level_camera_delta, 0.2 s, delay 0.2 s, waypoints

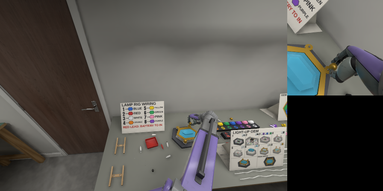R 447 737 596, 0 100 1, -39 -1 92, 18, tips 15 31 121, 23 64 123, 7 64 122, -8 28 64, -17 31 56. Base. Camera 1703, 0 57 82, 100 0 0

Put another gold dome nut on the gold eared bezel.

R500511499500501500486t500510497i499495499m500495499r500500500l500500501 B500500500
